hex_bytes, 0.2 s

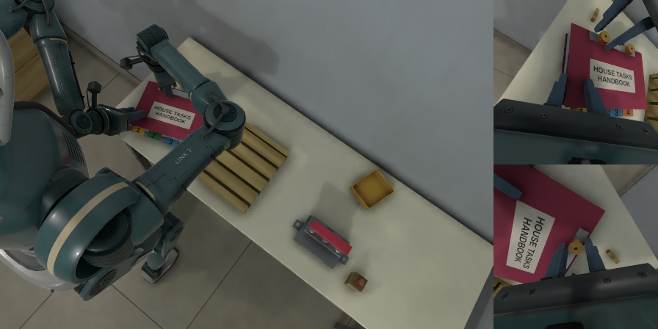R -184 898 555, 0 100 1, -39 -1 92, 30. L -268 907 471, 46 69 55, 88 -28 -38, 30. Base. Camera 1755, 6 94 33, 100 -6 0

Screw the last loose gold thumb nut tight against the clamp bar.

7FC8047F67F67F92C8BA2800800800800800800BA2800800800
